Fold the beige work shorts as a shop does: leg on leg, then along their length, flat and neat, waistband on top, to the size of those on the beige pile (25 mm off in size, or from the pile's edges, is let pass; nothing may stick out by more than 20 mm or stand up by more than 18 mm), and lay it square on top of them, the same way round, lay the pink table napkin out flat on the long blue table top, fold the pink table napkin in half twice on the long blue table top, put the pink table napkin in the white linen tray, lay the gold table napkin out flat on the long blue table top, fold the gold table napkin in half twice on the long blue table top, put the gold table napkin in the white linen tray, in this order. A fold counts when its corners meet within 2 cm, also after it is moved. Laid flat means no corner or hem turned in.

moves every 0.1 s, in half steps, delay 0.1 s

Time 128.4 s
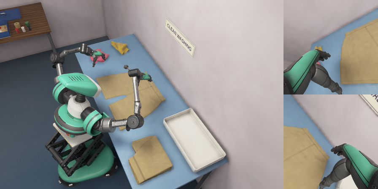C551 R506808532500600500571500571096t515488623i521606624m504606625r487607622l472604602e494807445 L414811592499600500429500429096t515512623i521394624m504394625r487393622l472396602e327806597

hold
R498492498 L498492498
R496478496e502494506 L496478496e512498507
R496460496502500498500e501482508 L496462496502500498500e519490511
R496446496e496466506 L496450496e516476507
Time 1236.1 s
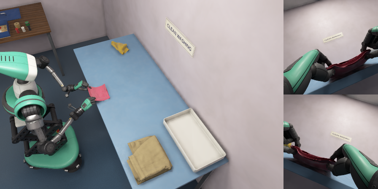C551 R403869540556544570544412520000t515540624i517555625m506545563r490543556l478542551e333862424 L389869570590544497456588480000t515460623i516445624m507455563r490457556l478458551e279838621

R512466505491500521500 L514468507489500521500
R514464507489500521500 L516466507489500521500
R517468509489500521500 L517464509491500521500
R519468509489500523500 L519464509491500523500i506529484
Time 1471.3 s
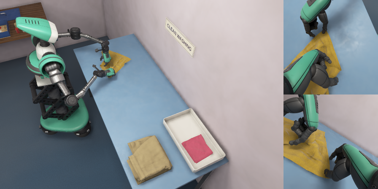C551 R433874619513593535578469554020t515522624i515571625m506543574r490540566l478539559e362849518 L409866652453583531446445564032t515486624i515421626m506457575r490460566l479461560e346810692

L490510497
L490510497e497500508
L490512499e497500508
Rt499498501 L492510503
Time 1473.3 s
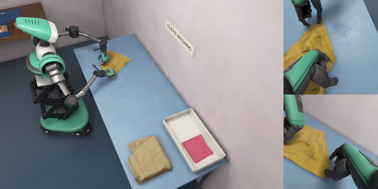C551 R433874619513593535578469554020t515522625i515571625m506543574r490540566l478539559e362849518 L402871661452582530447446565032t515486624i515421626m506457575r490460566l479461560e340812702

L504498506
Rt499497500
hold
L500500500
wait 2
L500500502
L500500504
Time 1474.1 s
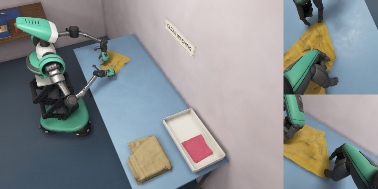C551 R433874619513593535578469554020t515522624i515571625m506543574r490540566l478539559e362849518 L403871662452582530447445565032t515486624i515421626m506457575r490460566l479461560e340812702

L500498506
L501498508502500500500
L501498510
Rt500498500 L501498512
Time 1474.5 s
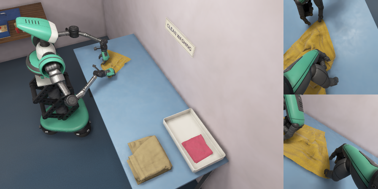C551 R433874619513593535578469554020t515522624i515571625m506543574r490540566l478539559e362849518 L403871663452582530447445565032t515486624i515421626m506457575r490460566l479461560e340812702

L501496512500498498500
L501494512
Rt499498500 L501494512
L501494512
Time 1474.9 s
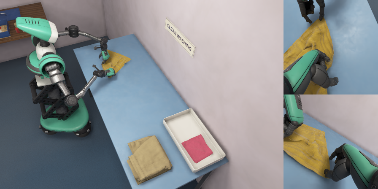C551 R433874619513593535578469554020t515522624i515571625m506543574r490540566l478539559e362849518 L403870666453583530446445564032t515486624i515421626m506457575r490460566l479461560e339812703

L501492510
L501492510
L499492510
Rt499498501 L499492510
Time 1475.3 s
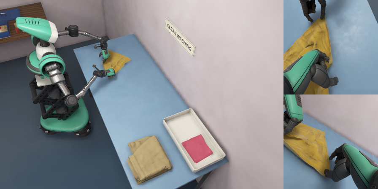C551 R433874619513593535578469554020t515522624i515571625m506543574r490540566l478539559e362849518 L404869668453583530446446564032t515486624i515421626m506457575r490460566l479461560e339811704

L499490510
L497490510
L497492510
L497492508e496490506
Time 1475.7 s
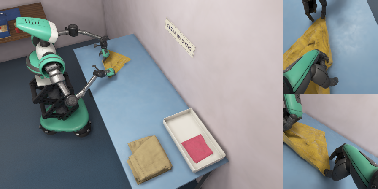C551 R433874619513593535578469554020t515522624i515571625m506543574r490540566l478539559e362849518 L403867670453583530446446564032t515486624i515420626m506457575r490460566l479461560e338811705

L497492508
L496494506
L498494506
hold
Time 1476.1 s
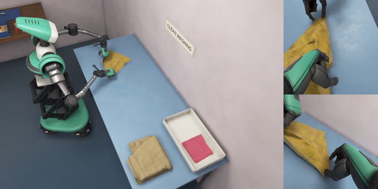C551 R433874619513593535578469554020t515522625i515571625m506543574r490540566l478539559e362848518 L402866672453583530446445564032t515486624i515420626m506457575r490460566l479461560e337809707

L500498502
hold
Rt499498500
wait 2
L498498500
L496498502
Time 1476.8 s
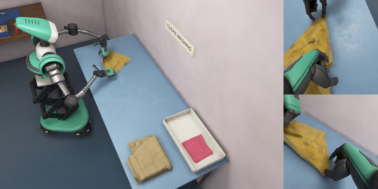C551 R433874619513593535578469554020t515522624i515571625m506543574r490540566l478539559e362848518 L402865673452583530446445564032t515486624i515420626m506457575r490460566l479461560e337809707

L492498505
L490498505500498500500
L488496505500496500500
L486496505
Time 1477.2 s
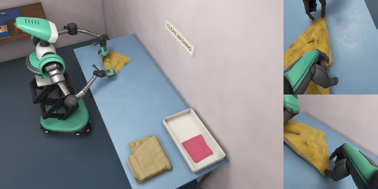C551 R433874619513593535578469554020t515522624i515571625m506543574r490540566l478539559e362848518 L401865673452583530445445564032t515486624i515420626m506457575r490460566l479461560e336809708

L484496503500496502500
L484498503
L486498503500496500500
L486498503
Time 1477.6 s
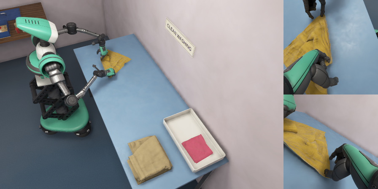C551 R433874619513593535578469554020t515522624i515571625m506543574r490540566l478539559e362848518 L398864674451582529444445562032t515486624i515420626m506457575r490460566l479461560e333809711

L484496503500498500500
L484496503500496502500
L484498501
L484498499500496500500
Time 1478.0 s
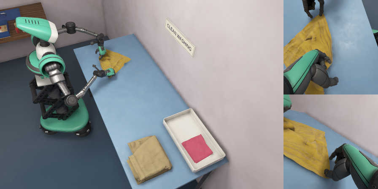C551 R433874619513593535578469554020t515522624i515571625m506543574r490540566l478539559e362848518 L394863675451582528443445561032t515486624i515420626m506457575r490460566l479461560e331809714

L484498499500494500500
L486498499500494500500
L486498499498494500500
L486498499498496500500
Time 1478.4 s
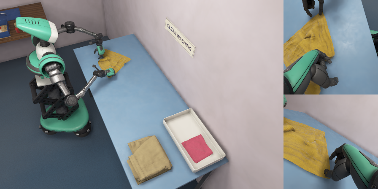C551 R433874619513593535578469554020t515522624i515571625m506543574r490540566l478539559e362848518 L391863675450582526440445559032t515486624i515420626m506457575r490460566l479461560e328809716

L484498499500496500500
L484498497500496500500
L484498497500494500500
L486498499500494500500
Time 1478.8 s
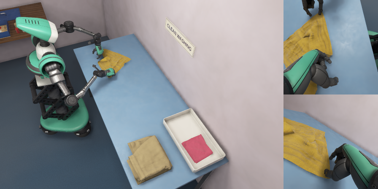C551 R433874619513593535578469554020t515522624i515571625m506543574r490540566l478539559e362848518 L388863674449583524438446557032t515486624i515420626m506457575r490460566l479461560e326809718

L486498497500494500500e491492509
L486498497
L486498497500496502500
L488498497500496502500
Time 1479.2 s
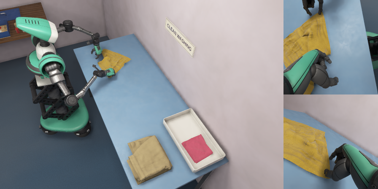C551 R433874619513593535578469554020t515522624i515571625m506543574r490540566l478539559e362848518 L385862674448583522436446555032t515486624i515420626m506457575r490460566l479461560e323808720

L490498499
L494500498500498500500
hold
hold
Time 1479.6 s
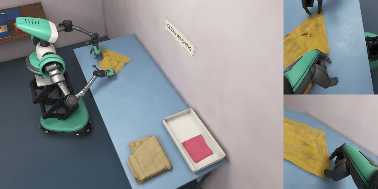C551 R433874619513593535578469554020t515522624i515571625m506543574r490540566l478539559e362848518 L382862673447582521436445553032t515486624i515420626m506457575r490460566l479461560e322808721

hold
L502498496500502500500
L505496492500506500500
L509494483500510500500
L513494479500514500500
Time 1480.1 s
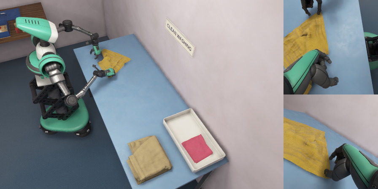C551 R433874619513593535578469554020t515522624i515571625m506543574r490540566l478539559e362849518 L383862672447582521436445554032t515486624i515420626m506457575r490460566l479461560e323808720

L518494475500516500500
L522496473500518500500
L522498469500520498500
L522500471500522498500
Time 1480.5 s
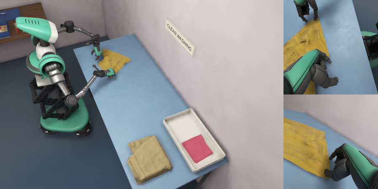C551 R433874619513593535578469554020t515522624i515571625m506543574r490540566l478539559e362849518 L386861667450582527443445561032t515486624i515420626m506457575r490460566l479461560e328808716

L522502473500524500500
L522506473500524500500
L522510475500524500500
Rt500498500 L521516479500522500500
